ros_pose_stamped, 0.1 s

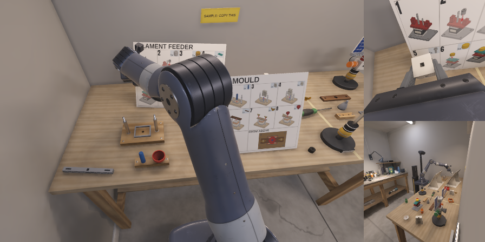R 682 262 1074, 68 -2 -73, 0 -100 3, 44. Base. Head -5 47. Camera 20 148 1510, 68 -6 -73, -9 -100 0
pose: {position: {x: 0.6817, y: 0.2621, z: 1.0743}, orientation: {x: 0.931, y: 0.008, z: 0.364, w: 0.015}}
gripper: {position: 0.0436}
base: {forward: 0.0000, left: 0.0000, turn_left: 0.000}
head: {pan: -0.087, tilt: 0.820}

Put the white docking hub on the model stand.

pose: {position: {x: 0.6986, y: 0.1945, z: 1.0913}, orientation: {x: 0.927, y: -0.054, z: 0.371, w: 0.036}}
gripper: {position: 0.0337}
base: {forward: 0.0000, left: 0.0002, turn_left: 0.000}
head: {pan: -0.086, tilt: 0.820}
